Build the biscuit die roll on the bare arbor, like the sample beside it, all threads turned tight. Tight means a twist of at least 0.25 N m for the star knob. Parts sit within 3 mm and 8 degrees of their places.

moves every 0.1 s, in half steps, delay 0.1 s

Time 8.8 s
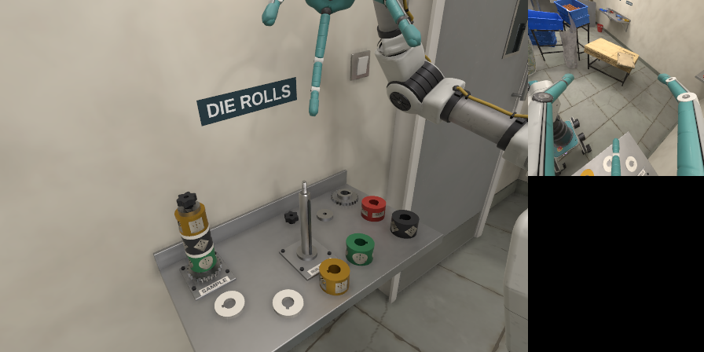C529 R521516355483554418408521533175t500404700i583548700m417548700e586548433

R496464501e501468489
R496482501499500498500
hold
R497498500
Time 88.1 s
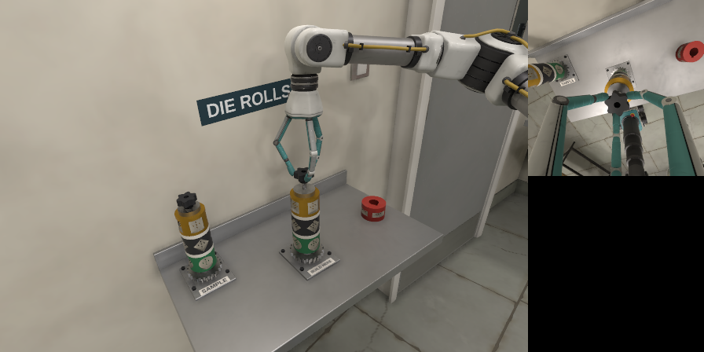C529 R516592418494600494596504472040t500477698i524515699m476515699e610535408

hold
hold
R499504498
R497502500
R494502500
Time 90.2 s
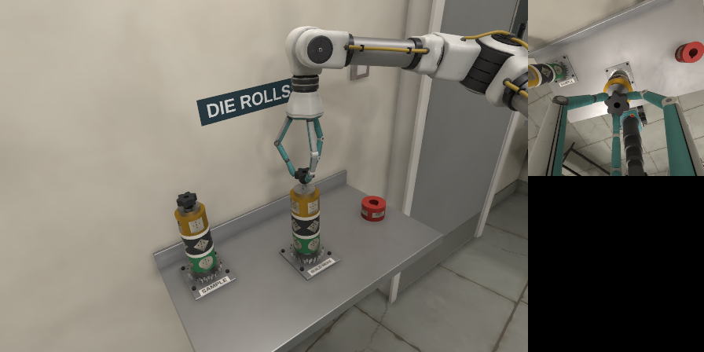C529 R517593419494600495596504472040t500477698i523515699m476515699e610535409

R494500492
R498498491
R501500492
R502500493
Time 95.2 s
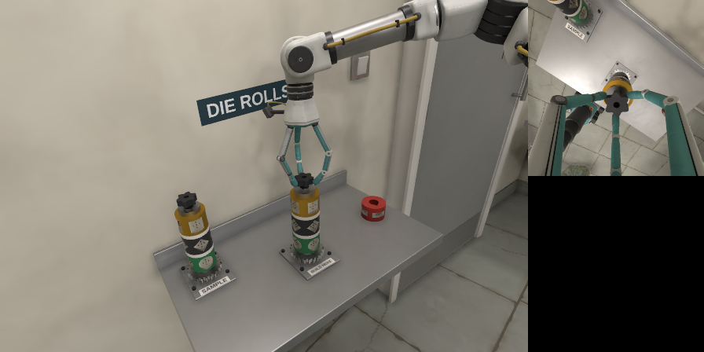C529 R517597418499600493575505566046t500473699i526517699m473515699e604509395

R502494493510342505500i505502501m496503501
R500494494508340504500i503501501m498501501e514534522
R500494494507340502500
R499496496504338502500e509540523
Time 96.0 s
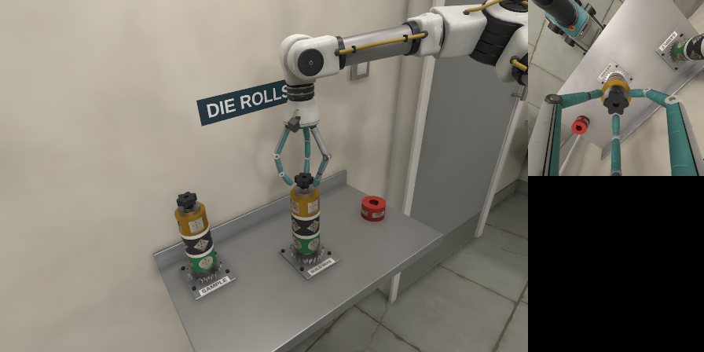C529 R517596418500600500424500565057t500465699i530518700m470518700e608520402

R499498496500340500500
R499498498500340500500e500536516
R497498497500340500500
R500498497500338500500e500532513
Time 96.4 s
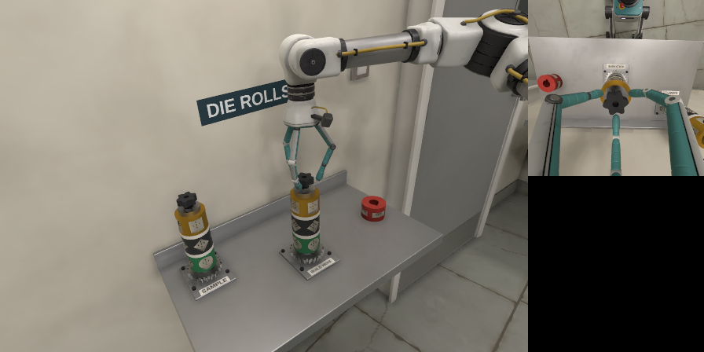C529 R517596418500600500400500494057t500465699i530518700m470518700e608526405

R499498496500338500500
R500498497500338500500e499532511
R499498498500338500500
R500498497500338500500e502528509
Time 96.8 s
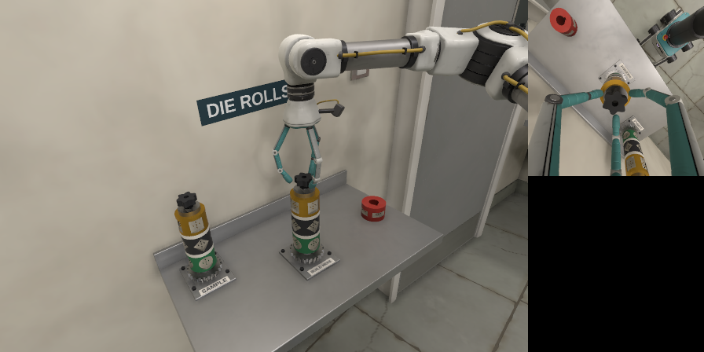C529 R517596418500600500450500413057t500465699i530518700m470518700e608531407

R499498496501338502500
R500498497501338502500
R499496496501342502500e499528508
R500498497500354500500
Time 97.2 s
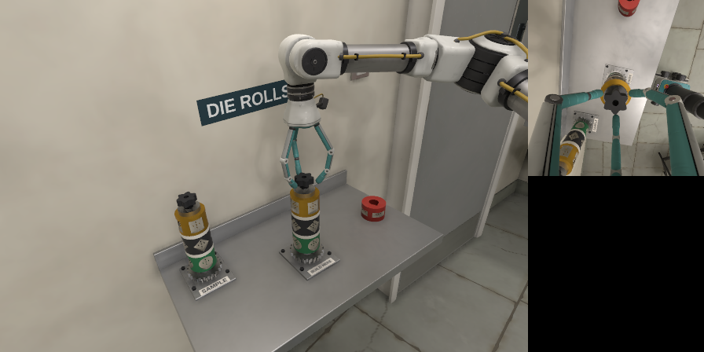C529 R517596418500600500535500406057t500465699i530518700m470518700e608535408

R500498497500374500500
R499498496500414500500
hold
hold
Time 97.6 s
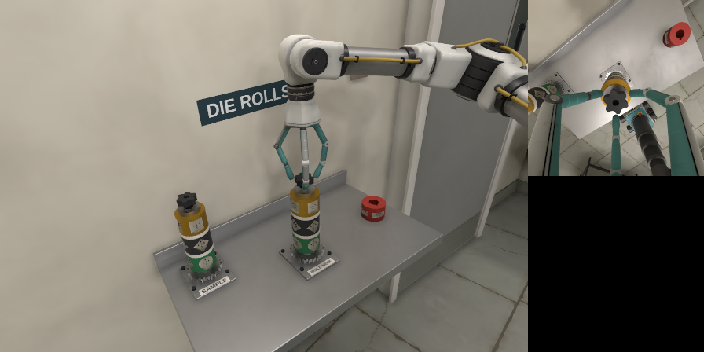C529 R517596418500600499588500452057t500465699i530518700m470518700e607539409

hold
hold
hold
Rt500504501i495497500m505497500
R500498497502502499500
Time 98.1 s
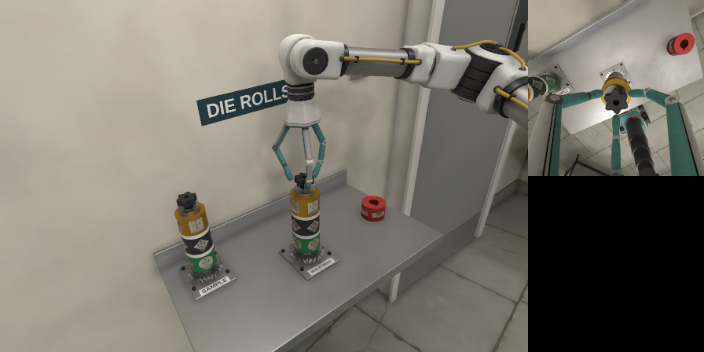C529 R517596418500600499591500459057t500465699i530517700m470517700e607539410

Rt500504500i495497500
Rt500506500i495497500m505497500
Rt500506500i495497500m505497500
R499498496500506500500t500501500i500500499
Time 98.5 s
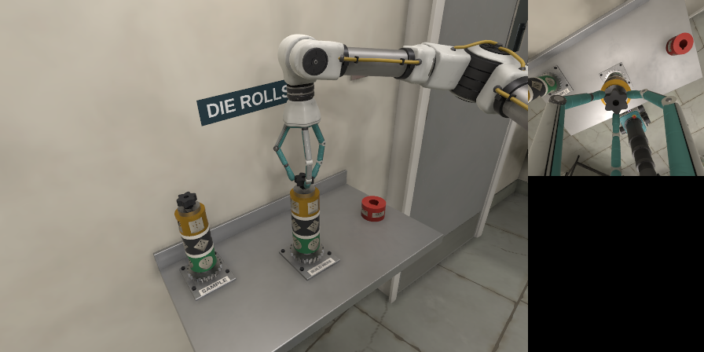C529 R517596418500600500591500458045t500470700i525515700m476514700e607539409

R499498496500532500500t500507498i491494497m508495497e506492498
R499498496500566500500t500520494i475485491m524486491
R499498498500604500500t500532489i460478483m536478483
R500498497500632500500t500534487i456477480m539476481e506480495
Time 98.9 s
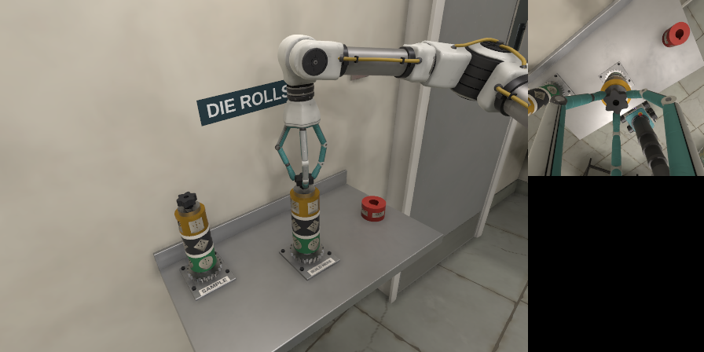C529 R517596418500600500581500441041t500472699i525513699m479514699e607538409

R500496497500648500500t500533488
R502496496500656500500e506472492
R502496496500658500500t500532489
R500496494500660500500i458477481
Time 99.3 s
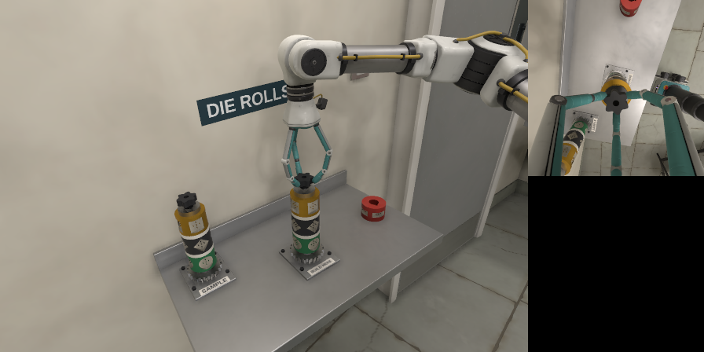C529 R517596418500600500516500401040t500473698i523514699m478513699e608535408

R500496494500660500500e504474492
R500496494502660499500
R500496494502660499500e498468488
R500496494502660499500
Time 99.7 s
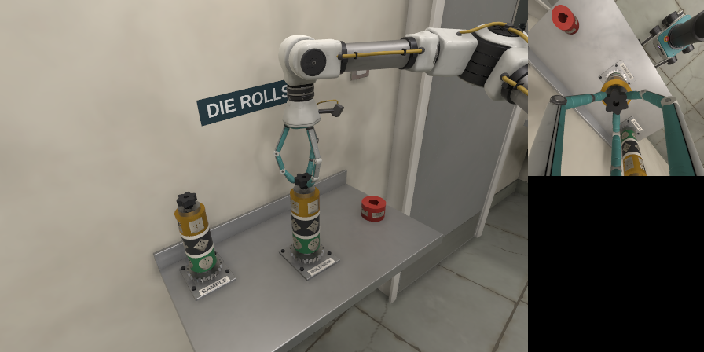C529 R517596419500600500435500424040t500473698i523514699m478513699e608531407

R500496494500660500500e500468487
R499496493500660500500
R499496493500660500500e497464484
R499496493500662500500
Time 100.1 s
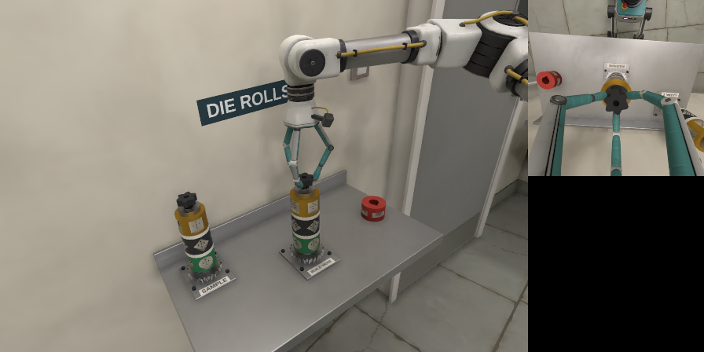C529 R517597419500600500400500501040t500474698i523514699m478513699e608526405

R499496493500662500500e496464483
R499496493500660500500
R499496493500660500500e493462480
R498496494500660500500
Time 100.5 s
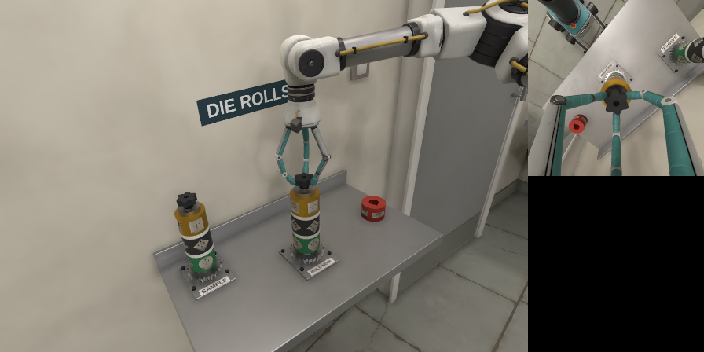C529 R517597419500600500437500577040t500474698i523514699m478514699e608520402

R498496494500660500500e488460476
R498496494500660500500
R498496494500660500500e485458473
R498496494500658500500
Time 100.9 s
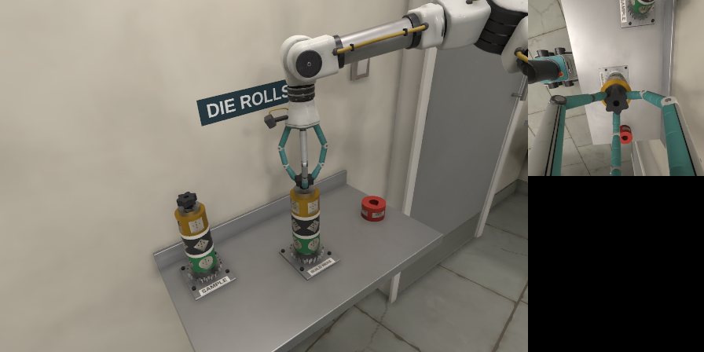C529 R517597418500600500518500598040t500474698i523514699m478514699e606513399

R498496494500644500500t500531489m540475481e484460472
R499496496500624500500
R499496496500586500500
hold
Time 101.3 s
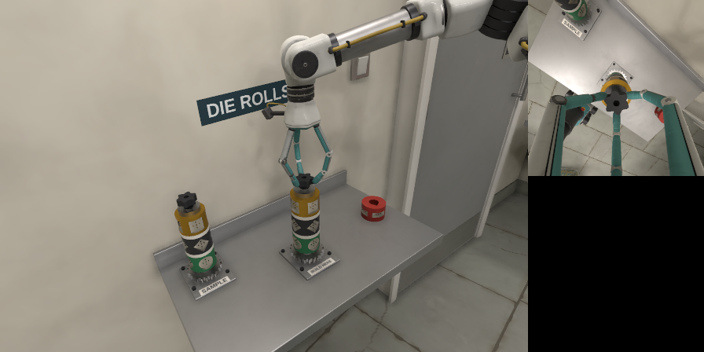C529 R517597418500600500581500559040t500474698i524514699m479514699e604507394

hold
hold
hold
hold
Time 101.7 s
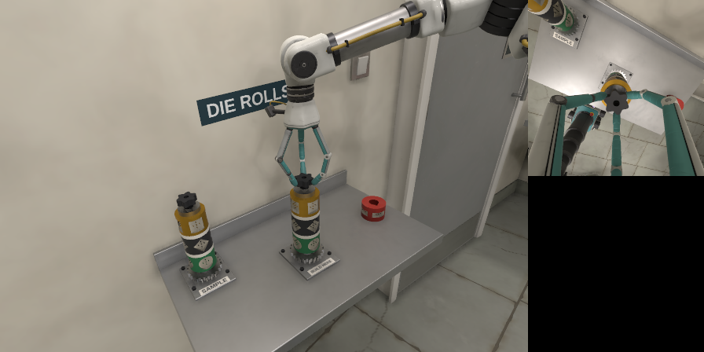C529 R517597418501600500588500547040t500474698i524514699m479514699e603505393

Rt500516496i478488493m521486493
R499496496500494500500t500501500i500500501m500500501
R499496496500468500500t500499500i501500500m499500500
R499496496500438500500t500498500i501500500m499501500e509522516
R499498498498402501500i501500499m499501499
R499498498498376501500t500498499i502500499m499501499e513538528
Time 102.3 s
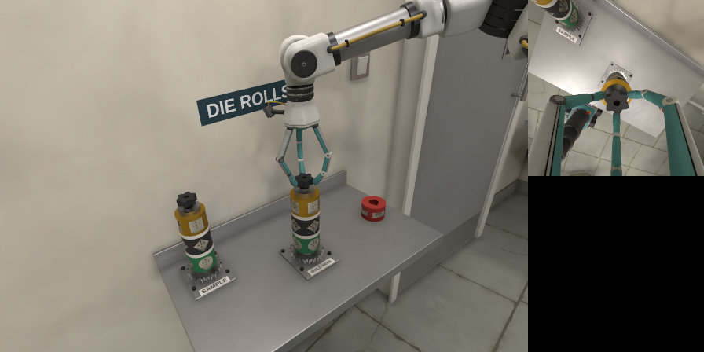C529 R517596418501600500581499558045t500472699i526516700m476515700e604506394

R500498497500360500500t500495500i504501499m494503499
R500498497500352500500t500495501m494502500
R499498496500350500500i503501500e510544528
R500500497500350500500
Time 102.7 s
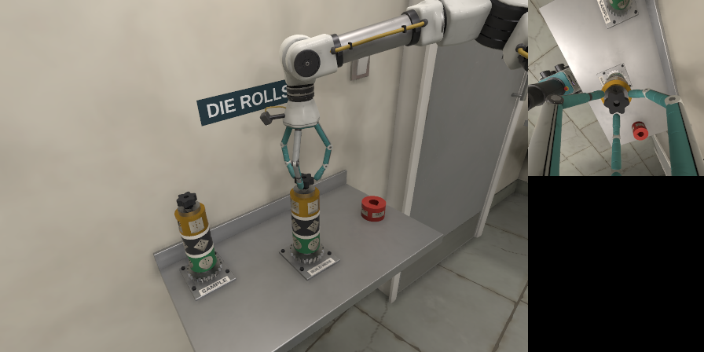C529 R517596418500600500524500597054t500467699i529517699m471517699e606512398

R500498497500350500500t500499500e508538522
R500498497500350500500
R500498497500350500500
R499498496500350500500e503538519
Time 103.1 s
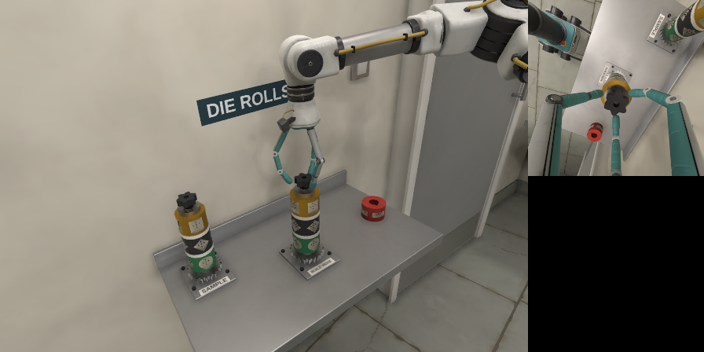C529 R517596418500600500446500584057t500465699i530517699m470518699e607518401

R499498498500350500500
R499496496500350500500e502532514
R500496497500350500500
R500498497500350500500e499532514
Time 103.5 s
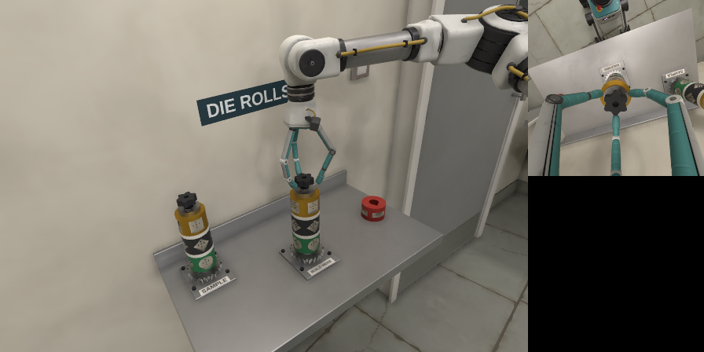C529 R517597418500600500402500518057t500465699i530517699m470518699e608524404

R499498496500350500500
R497498497500350500500e499530511
R499498496500350500500
R499498498501350502500e499530511
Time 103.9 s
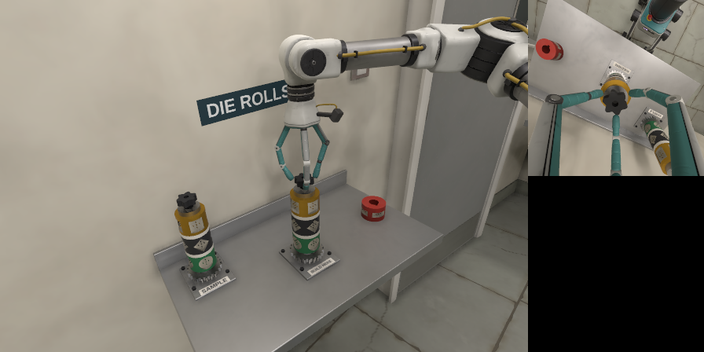C529 R517597418500600500419500441057t500465699i530517699m470518699e608529406

R500498497501350502500
R500498497500350500500e499526508
R500498497500350500500
R500498497502350499500
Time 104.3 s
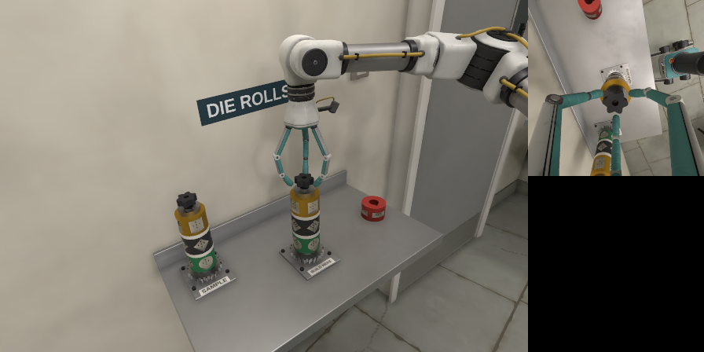C529 R517597418500600500488500401057t500465699i530517699m470518699e608534408

R499498496500350500500e498526507
R500498497501352502500
R499498496500364500500
R497498497500382500500e498518504
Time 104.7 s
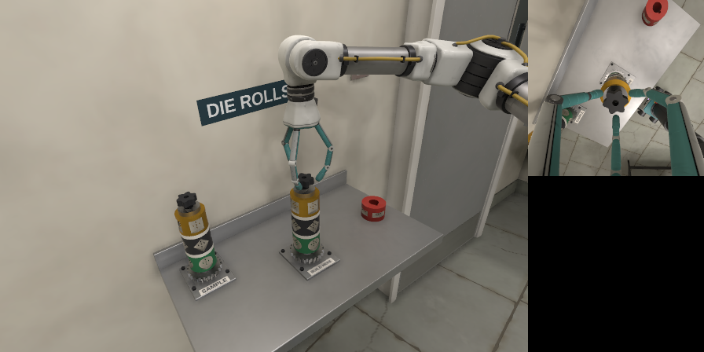C529 R517597418500600500564500423057t500465699i530517699m470518699e607537409

R499496496500420500500
hold
R500498497
hold
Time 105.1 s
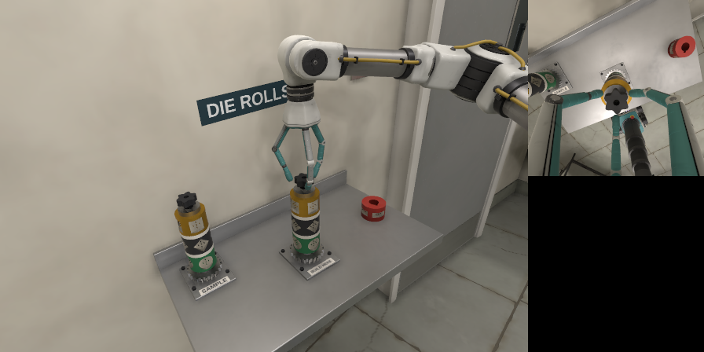C529 R517596418500600499594500465057t500465699i530517699m470518699e607539409

R499498498500498500500
hold
hold
hold
Rt500505500i496498500m504498500
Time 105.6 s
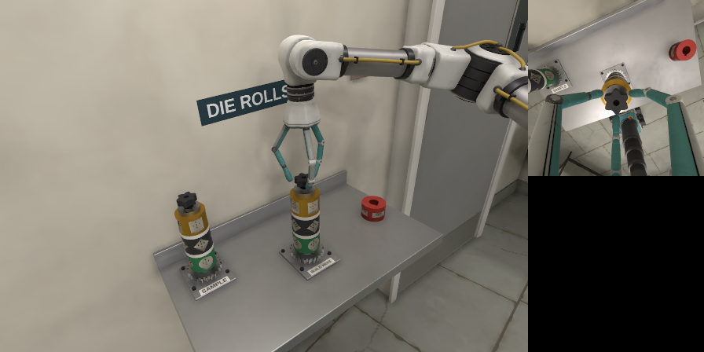C529 R517596418500600499594500467057t500465699i530517699m470518699e607539409

R500498497502502499500
Rm504498500
Rt500505500i496498500m504498500
Rm504498500
